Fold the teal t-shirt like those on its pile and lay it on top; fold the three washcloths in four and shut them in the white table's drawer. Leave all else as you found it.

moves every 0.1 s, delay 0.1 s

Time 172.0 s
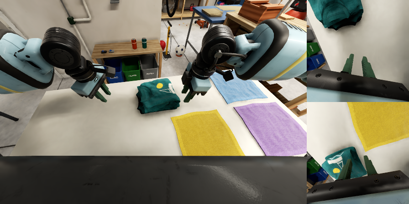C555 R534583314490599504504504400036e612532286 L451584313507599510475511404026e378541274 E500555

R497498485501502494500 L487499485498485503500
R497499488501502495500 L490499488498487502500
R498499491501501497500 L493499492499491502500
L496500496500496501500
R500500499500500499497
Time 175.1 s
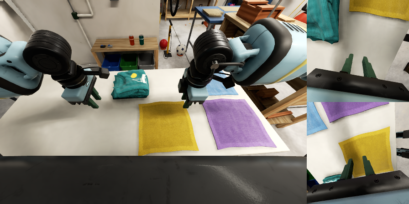C555 R532583307500600507501507400029e608530288 L445584306500600507501507400029e374539270 E500555

B487464510
B487465509
B488466509
B488468508
B489470508
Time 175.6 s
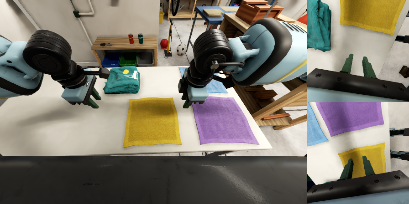C555 R532583307500600507501507400029e610530288 L445584306500600507501507400029e376539269 E500555

B490473507
B491475506
B492478506
B493481505
B494484504
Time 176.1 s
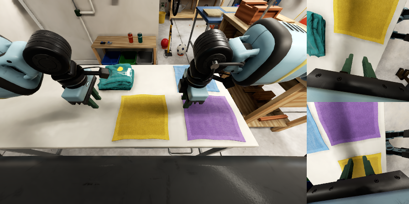C555 R532583307500600507501507400029e608530288 L445584306500600508501508400029e374539270 E500555

B495487503
B496490503
B498493502
hold
hold
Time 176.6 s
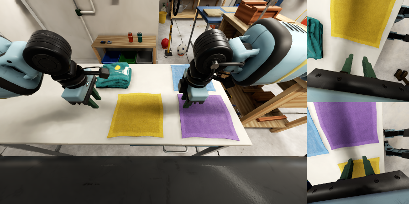C555 R532582307500600507501507400029e608530288 L445584306500600508501508400029e374539270 E500555

hold
hold
hold
hold
hold
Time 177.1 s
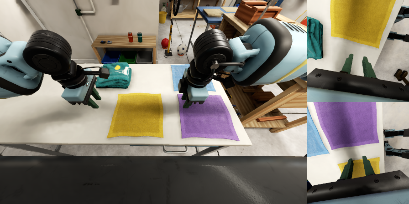C555 R532582307500600507501507400029e608530288 L445584306500600507501507400029e374539270 E500555

R499501499 L500501499
R495506496 L501506496
R490512492 L503512491
R485520486 L504519486
R480525482 L505525482
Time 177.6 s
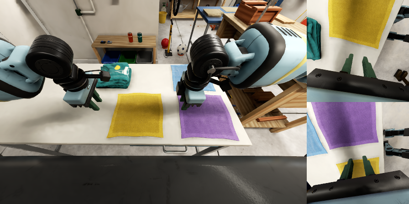C555 R530585305500600507501507400029e606531289 L445586304500600508501508400029e374541270 E500555

R478527481501500500500 L505528481
R478527481501500500503 L505528481501500500503
R478527480 L506527481
R478527480 L506527480
R479527481e474516508 L506527480
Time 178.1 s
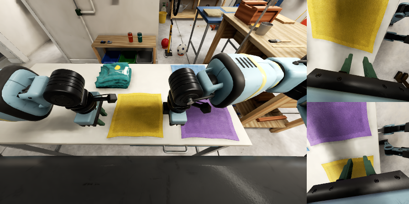C555 R519600295500600508501508400032e595539295 L448601293500600508501508400032e373548268 E500555

R480526482e474514507 L505526481
R483521485 L504521485
R488516489 L503515490
R494508495 L502508495
hold
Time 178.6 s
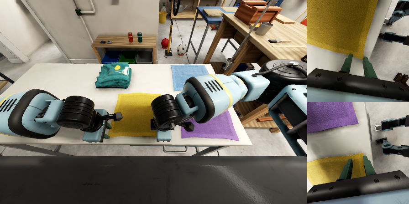C555 R509612286500600508501508400032e583547298 L451613284500600508501508400032e374555267 E500555

R500500500
hold
R500501500 L500501500
R500506500 L501506500
R500512500 L502512500499500500500e504502503
R500511500499500500500 L502511500e503502503
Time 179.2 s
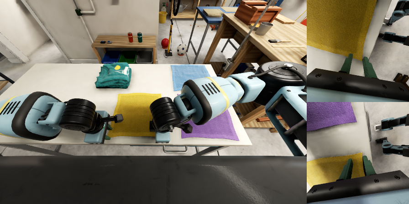C555 R508614286500600508501508400032e583548298 L451615284500600508501508400032e375556267 E500555

R500507500 L501507500
hold
R500501500
L500502500
hold
hold
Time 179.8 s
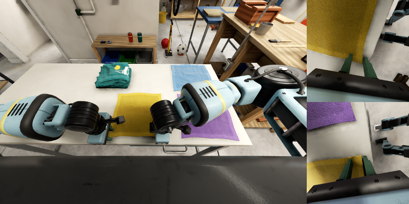C555 R508617286500600508501508400032e583550298 L452618284500600508500508400032e375557268 E500555

R500502500
hold
R500502500
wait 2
R500502501500500500493 L500502501500500500494
R500502502501500500490 L500502502501500500490
R500502502502500500500 L500502503502499500500
R500502502502500500492 L499502502502499500493
R500502503502500500500 L499502503503500500500
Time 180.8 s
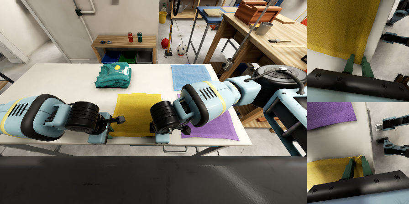C555 R508617286499599510501510401016e583550298 L452618285500600509501509400016e375557268 E500555

R500502503502500499496 L500501503503500500495
R500502503504500499500 L500501503504500500500
R500502503505500500497 L500501502505500500497
R501502503506500500500 L499501503506500500500
R501502503507501500500 L499501503507500500500
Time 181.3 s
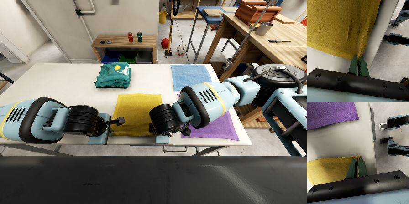C555 R508617288500599517501517401006e582549298 L452618286500599517501517401006e375557268 E500555

R501502502505500500500 L499501502505500500500
R500503503503500500500 L500501501
L500501501501500501500
hold
L500501501500500500500
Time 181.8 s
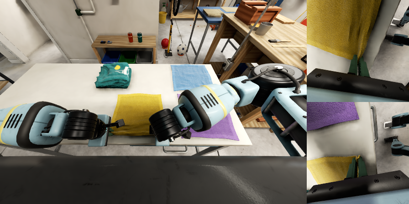C555 R508617288500597523501523403006e580549299 L452618287500597523501523403006e375558267 E500555

hold
hold
R501499504497501500500 L500498503497500500500
R501494506493501500500 L500493505492500500500
R500485508489500500500 L500485508488500500500
R500477510486499500500 L500478511486500500500
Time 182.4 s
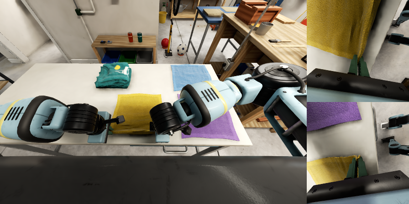C555 R508615289500599515501515401006e582549298 L452616288500599515501515401006e375557268 E500555

R500474514487500500500 L500474515488500500500
R500474517490500500500 L500474517490500500500
R500476520491500500500 L500477519491500500500
R499479523491500500500 L500479522491500500500
R500483525492500500500e496491501 L500482525491500500500
